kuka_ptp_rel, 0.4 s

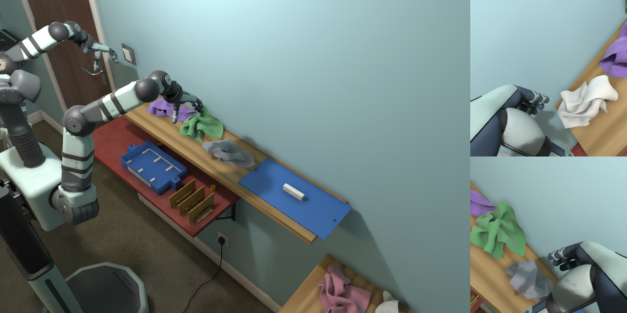R joints 163 -9 -50 68 -75 -45 38, 492 -271 1341, 0 0 -100, 100 0 0, 81, tips 13 -10 103, 18 89 104, 3 90 105, -11 90 102. L joints 165 25 42 75 71 -40 -47, 503 254 1313, 0 0 -100, -100 0 0, 81, tips 13 10 103, 18 -89 104, 3 -89 105, -11 -90 102. Torso joints 732. Base. Camera -137 -1096 2116, 53 50 -69, 69 -72 1

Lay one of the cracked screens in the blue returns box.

R: PTP_REL {A1 0.90, A2 -0.52, A3 0.99, A4 2.61, A5 1.64, A6 0.62, A7 -3.76}
R: GRIP(73.0)
R: SET_thumb({thumb_x 0.0, thumb_y 8.3, thumb_z 1.1})
R: SET_index({index_x 0.0, index_y -8.3, index_z 1.1})
R: SET_middle({middle_x 0.0, middle_y -8.3, middle_z 0.0})
R: SET_ring({ring_x 0.0, ring_y -8.4, ring_z 0.0})
L: PTP_REL {A1 0.35, A2 2.12, A3 1.30, A4 2.49, A5 -1.01, A6 1.18, A7 0.76}
